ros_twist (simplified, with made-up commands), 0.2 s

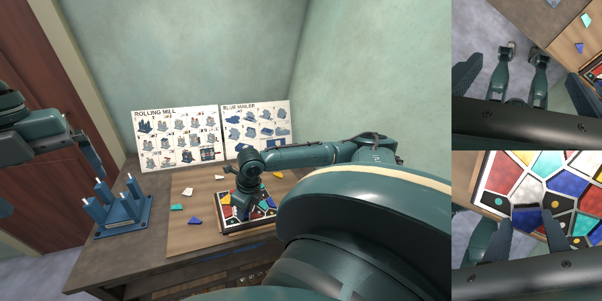R 279 -300 80, 0 0 -100, 25 -97 0, 39. L 414 44 336, 0 0 -100, 0 -100 0, 110. Base. Head -41 35. Camera 95 -58 533, 62 -54 -57, -66 -75 0

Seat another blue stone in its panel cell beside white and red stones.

right_twist: {linear: {x: -0.009, y: -0.002, z: -0.012}, angular: {x: 0.00, y: 0.00, z: 0.00}}
right_gripper: {position: 0.030}
left_twist: {linear: {x: 0.000, y: 0.000, z: 0.000}, angular: {x: 0.00, y: 0.00, z: 0.00}}
left_gripper: {position: 0.110}
cmd_vel: {linear: {x: 0.000, y: 0.000}, angular: {z: 0.00}}
head: {pan: 0.00, tilt: 0.00}
